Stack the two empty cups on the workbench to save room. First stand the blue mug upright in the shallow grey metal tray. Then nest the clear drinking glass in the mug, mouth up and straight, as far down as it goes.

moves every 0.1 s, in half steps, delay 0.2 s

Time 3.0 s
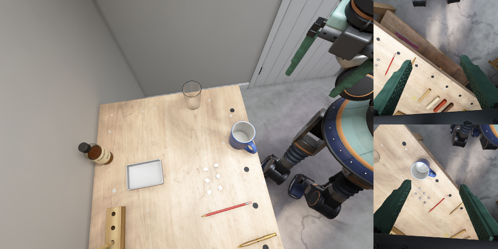C566 R555583306500600499578500438080e579552368 L599581236500600501578500438080e668542237

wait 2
R494504503498506498500
R488510510495516497500
R481516516493524495500
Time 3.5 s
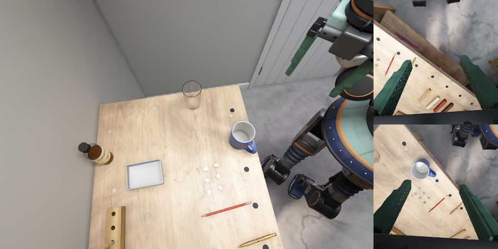C566 R555583306500600499578500438080e579553368 L599581236500600501578500438080e668542237

R475524521493532493500
R470532524492540489500
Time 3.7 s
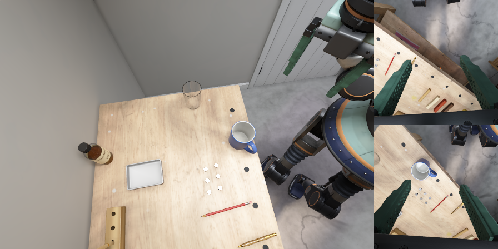C566 R553584308501600497573497432080e579555371 L599581236500600501578500438080e668542237

R466540526490548488500
R464550527489554484500
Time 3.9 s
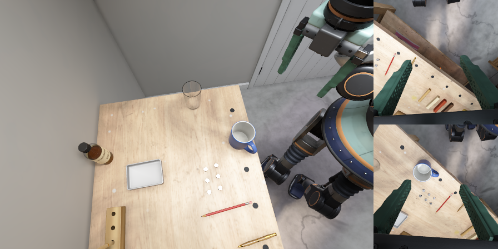C566 R551587310504600494564493423080e578558374 L599581236500600501578500438080e668542237

R466558526490556479500e486548533
R467568522494558477500e481554532
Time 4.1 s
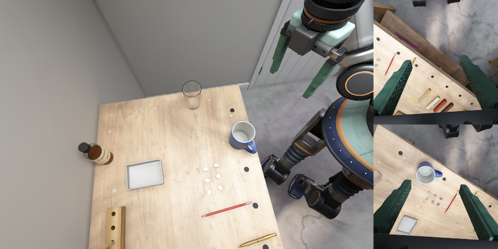C566 R547592313507599488547486413080e577562377 L599581236500600501578500438080e668542237

R471574518495556474500e481556530
R477580510497556472500e478558526
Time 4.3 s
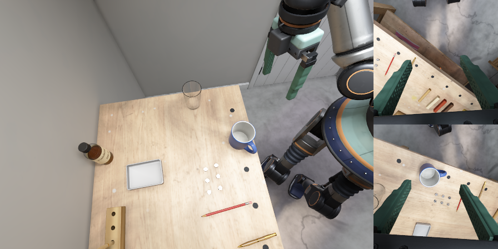C566 R543598316513598482526479406080e575568381 L599581236500600501578500438080e668542237

R484582503499552472500e477558520
R491584494502548469500e474558515
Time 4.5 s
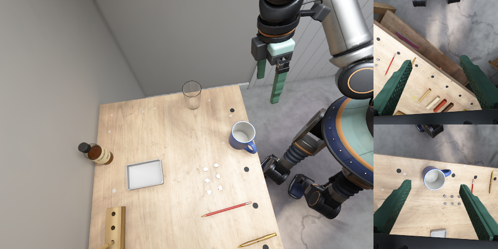C566 R540607318518596477503476403080e573575384 L599581236500600501578500438080e668542237

R496580489505544471500e473556509
R501576484507540472500e477550506
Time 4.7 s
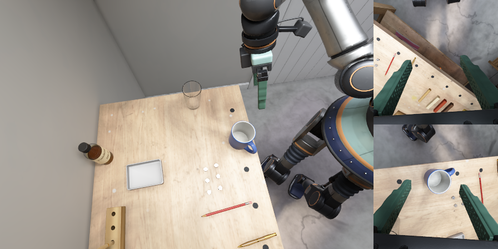C566 R538618318526592471476477405080e570581386 L599581236500600501578500438080e668542237

R507570480508534474500e478546502
R511562480508528476500e480540500
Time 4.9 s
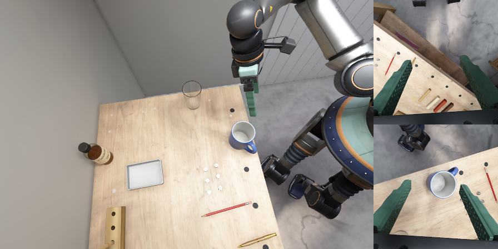C566 R538625317530590469464481409080e567587386 L599581236500600501578500438080e668542237

R511552480509524480500e481534497
R511542482507520484500e482526493
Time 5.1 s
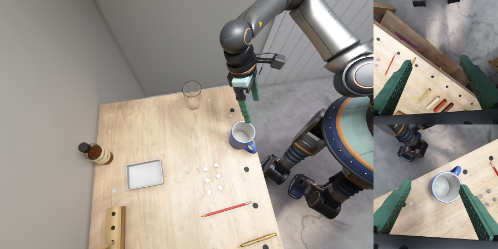C566 R539632314535588468451488414080e565591386 L599581236500600501578500438080e668542237

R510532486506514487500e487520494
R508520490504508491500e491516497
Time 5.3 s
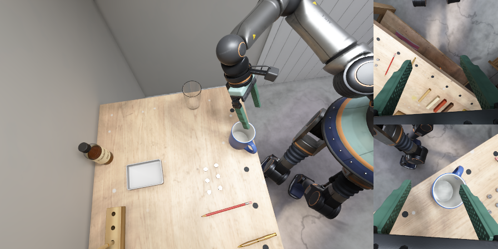C566 R540638312539586467443494418080e563594386 L599581236500600501578500438080e668542237

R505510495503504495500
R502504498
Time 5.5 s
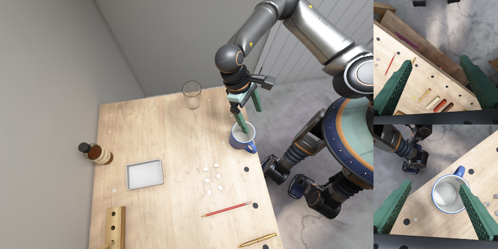C566 R541641311541585467439499421080e562596385 L599581236500600501578500438080e668542237

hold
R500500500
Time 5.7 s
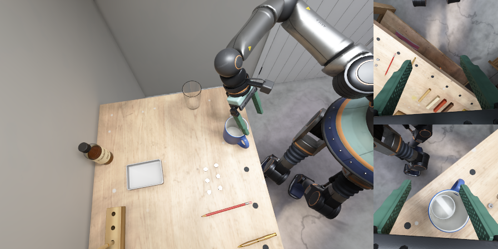C566 R541642311542585467438500421080e561596385 L599581236500600501578500438080e668542237

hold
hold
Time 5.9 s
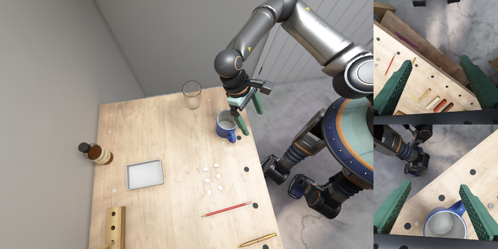C566 R541642310542585467438500421080e561596385 L599581236500600501578500438080e668542237

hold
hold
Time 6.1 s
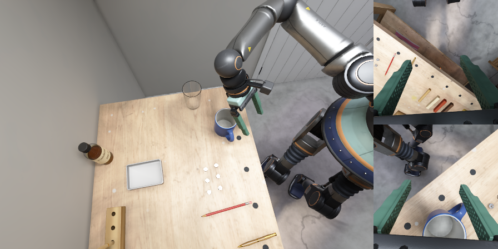C566 R541642310542585467438500421080e561596385 L599581236500600501578500438080e668542237

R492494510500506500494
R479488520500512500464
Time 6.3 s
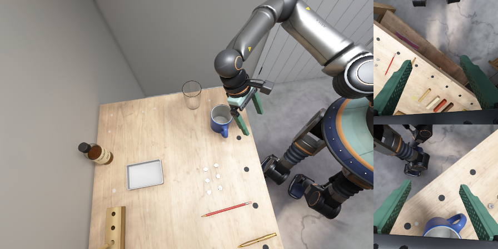C566 R541642310542585467439500421080e561596385 L599581236500600501578500438080e668542237

R465484533500522500500
R455484541500532500500
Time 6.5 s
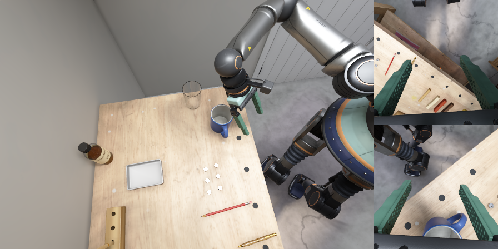C566 R540641312541585466436500423071e563596386 L599581236500600501578500438080e668542237

R449494546500536500500
R451506543500534500500
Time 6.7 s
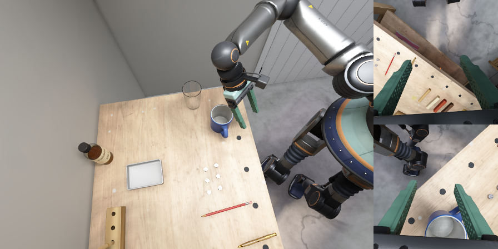C566 R536639316538585463429500429053e566594388 L599581236500600501578500438080e668542237

R463516533500524500500
R477518518500514500500
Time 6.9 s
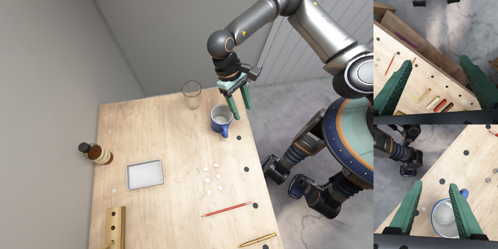C566 R530639321532585458420500440044e569593389 L599581236500600501578500438080e668542237

R489512508
hold
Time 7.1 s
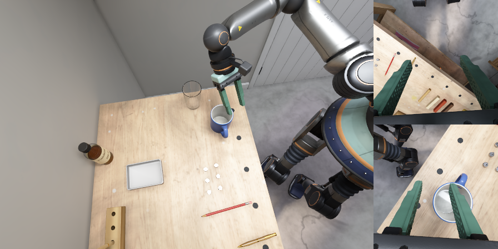C566 R527641324529585455416500446044e570593390 L599581236500600501578500438080e668542237

hold
hold
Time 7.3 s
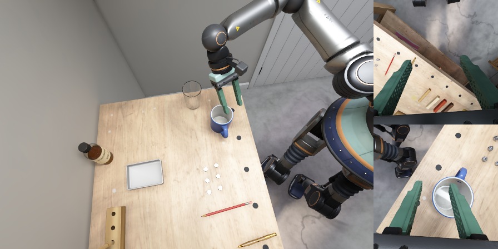C566 R526642325528585455415500447044e570593390 L599581236500600501578500438080e668542237

R498518500
R498534502
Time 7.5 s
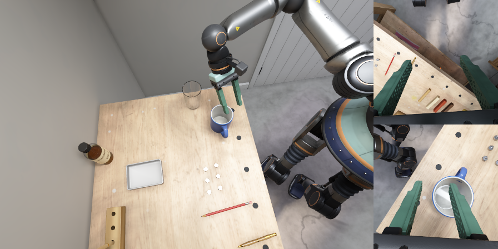C566 R526642325528585455415500447044e570593390 L599581236500600501578500438080e668542237

R498544502
R500546500500502502486
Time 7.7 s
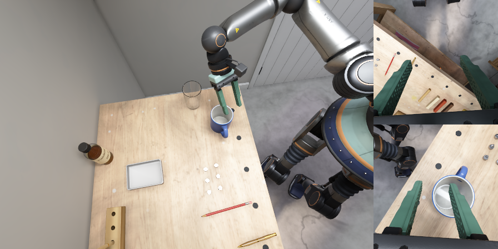C566 R526645325528585455415500447044e570593390 L599581236500600501578500438080e668542237

R500542498
R500532500500500500500
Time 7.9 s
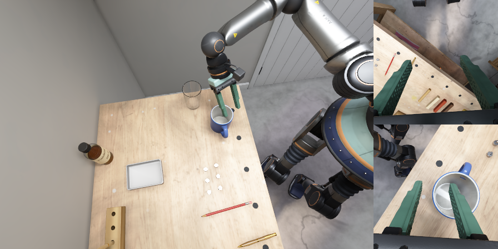C566 R526650325528585455415500447043e570593390 L599581236500600501578500438080e668542237

R500518500
hold
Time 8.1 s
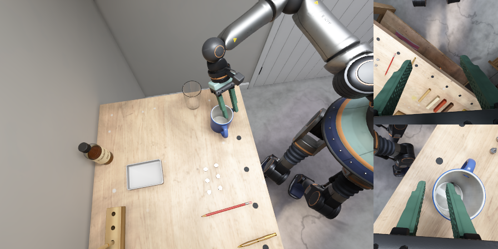C566 R526654325527585455415500448030e569594390 L599581236500600501578500438080e668542237

hold
R500500500500500500470
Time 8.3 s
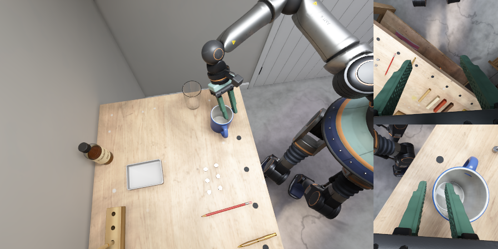C566 R526655325528585455415500448030e569594390 L599581236500600501578500438080e668542237

hold
hold
hold
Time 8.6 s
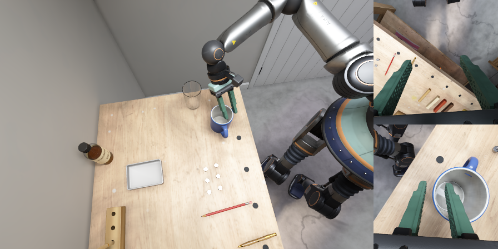C566 R526655325528585455415500447026e569594390 L599581236500600501578500438080e668542237

hold
hold
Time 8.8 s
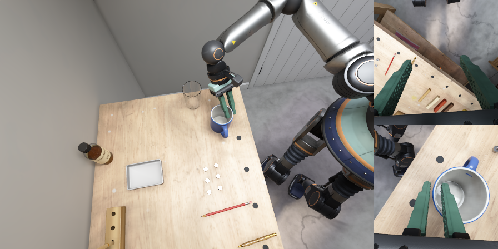C566 R526655325528585455415500448009e569594390 L599581236500600501578500438080e668542237

hold
hold
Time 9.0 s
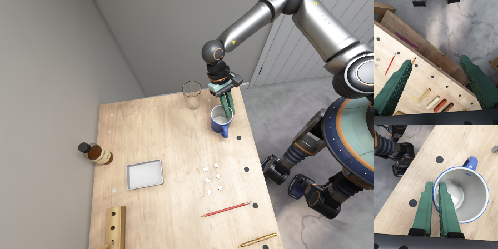C566 R526655325527585455415499447009e569594390 L599581236500600501578500438080e668542237

R500480500
R495458495502504500500
R478442480500516502500
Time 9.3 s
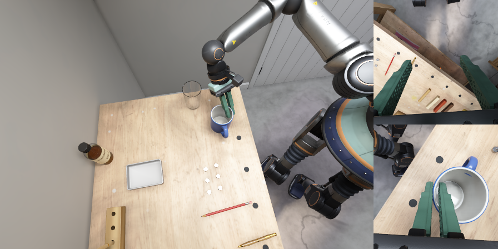C566 R526654325528585455415500447009e569594390 L599581236500600501578500438080e668542237

R459438465498526500500
R447452453498534500500e471512485
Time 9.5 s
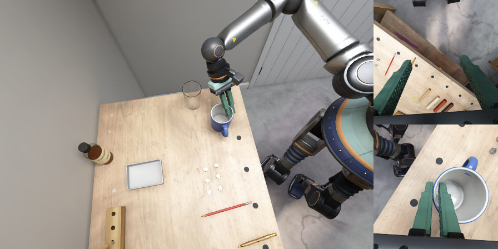C566 R525649324526585455414500450009e569593389 L599581236500600501578500438080e668542237

R439472446500538502500e468510481
R437484444500538502500e465508478
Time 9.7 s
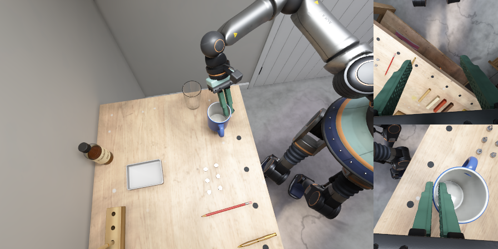C566 R520643320521585452408500460009e566594387 L599581236500600501578500438080e668542237

R437490444498538502500
R437494444498540502500
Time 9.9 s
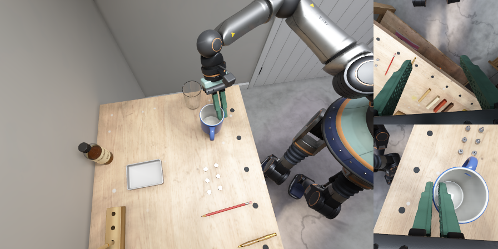C566 R513641314514585450404500473009e561595385 L599581236500600501578500438080e668542237

R437498446500540502500
R437500446500538502500
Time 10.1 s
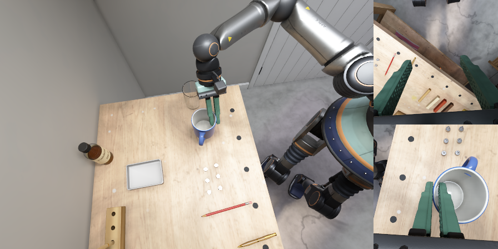C566 R504640306504585448400500492009e557596382 L599581236500600501578500438080e668542237

R435500447498538502500
R435502447498538502500
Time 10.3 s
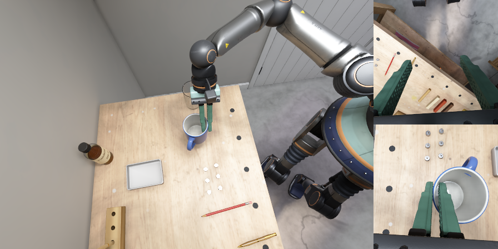C566 R499640302499585448400500502009e553598378 L599581236500600501578500438080e668542237

R437502446500538502500
R437504446500540502500
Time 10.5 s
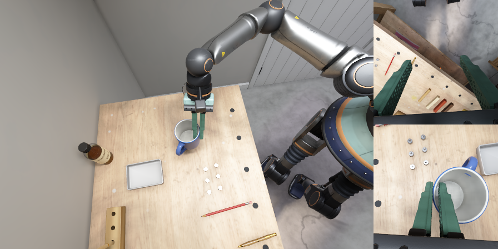C566 R492640297491585448401500517009e548602374 L599581236500600501578500438080e668542237

R437504446501540504500
R437504446501536504500
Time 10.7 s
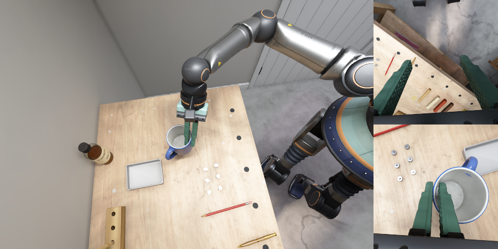C566 R485641291484585450405500530009e543607368 L599581236500600501578500438080e668542237

R440506448500532502500
R449506456500524502500
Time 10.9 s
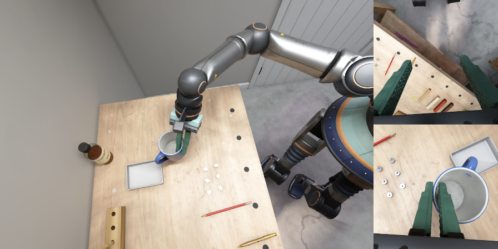C566 R479642285476585454410499544009e539612360 L599581236500600501578500438080e668542237

R464506468500512502500
R481502483
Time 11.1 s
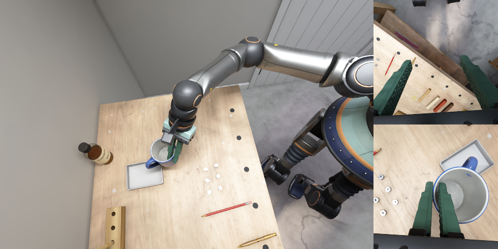C566 R472643280472586456416500554009e536615353 L599581235500600501578500438080e668542237

hold
hold
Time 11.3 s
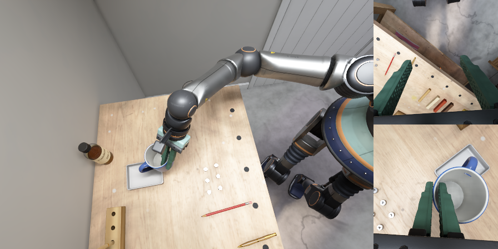C566 R469644277470586458418500557009e535616349 L599581236500600501578500438080e668542237

R500498502500500502500
R500498500
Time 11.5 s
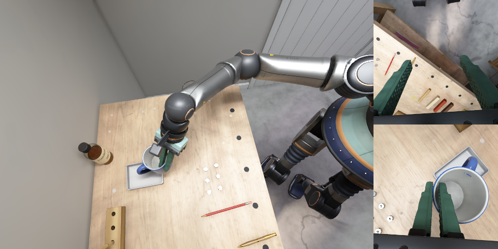C566 R468644277470585457418499557009e535616349 L599581236500600501578500438080e668542237

hold
R493498495
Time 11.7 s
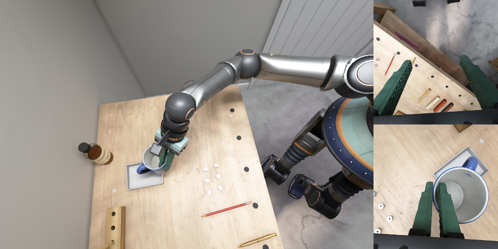C566 R468644277470585458418499557009e535616349 L599581236500600501578500438080e668542237

R482500489500500502500
R470502481
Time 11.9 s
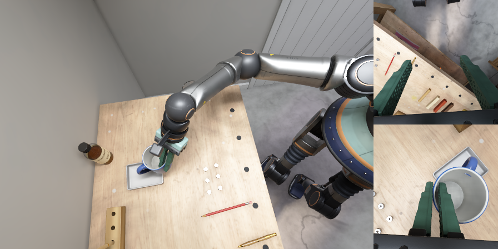C566 R468644276470585458418499557009e534616348 L599581236500600501578500438080e668542237

R461502477
R457504473499500504500
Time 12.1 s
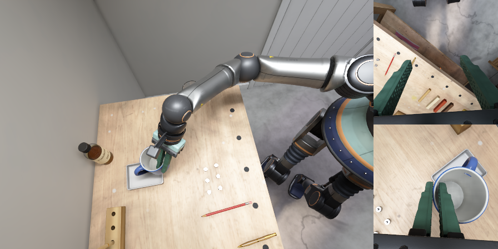C566 R465645274470585458418499557009e533617344 L599581236500600501578500438080e668542237

R459506475
R468506481
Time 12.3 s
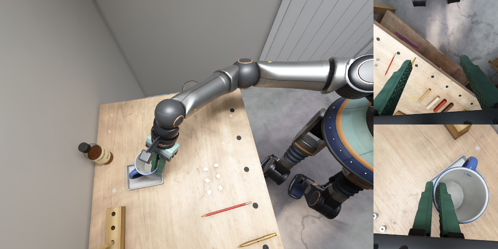C566 R460646272469585457417499556009e532617338 L599581236500600501578500438080e668542237

R477508486
R488514492
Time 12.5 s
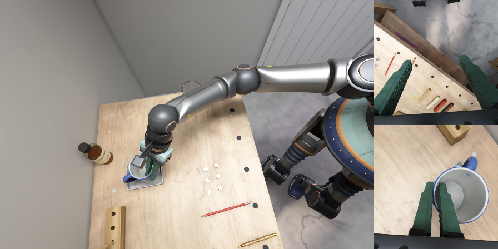C566 R456647269469585457417498556009e532617333 L599581236500600501578500438080e668542237

R496520499
R500524502
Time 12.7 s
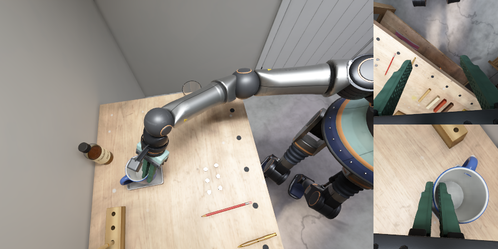C566 R455649268469585457418498557009e531617331 L599581235500600501578500438080e668542237

R500526500
R500522500
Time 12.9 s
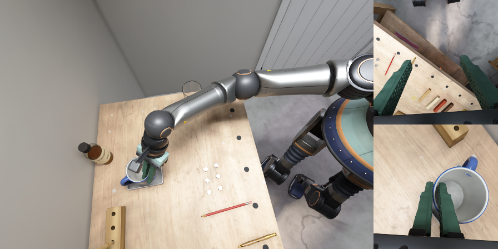C566 R455652269469585457418498557009e532618332 L599581236500600501578500438080e668542237

R502514500
R500504500
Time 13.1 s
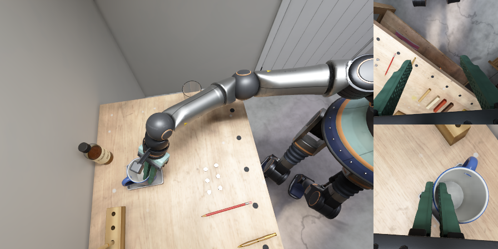C566 R455655269469585457418498557009e532619332 L599581236500600501578500438080e668542237

hold
hold
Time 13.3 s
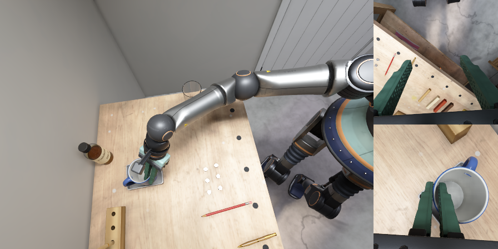C566 R455655268468585457418498557009e532619332 L599581236500600501578500438080e668542237

hold
R502500502
R502504502
R500508500
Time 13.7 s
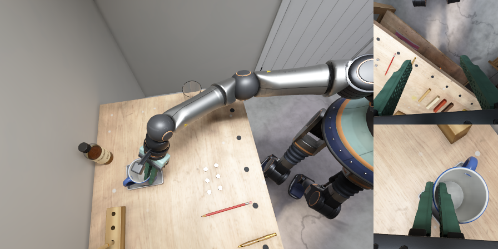C566 R455655268468585457418498557009e532619333 L599581236500600501578500438080e668542237

R500498500
hold
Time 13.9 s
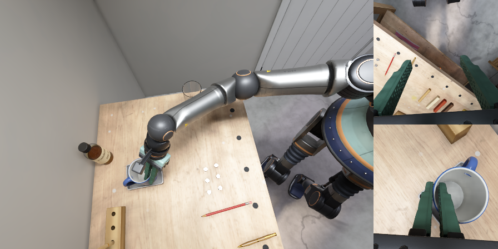C566 R455655269468584457418498557009e532620333 L600581236500600501578500438080e668542237

hold
hold
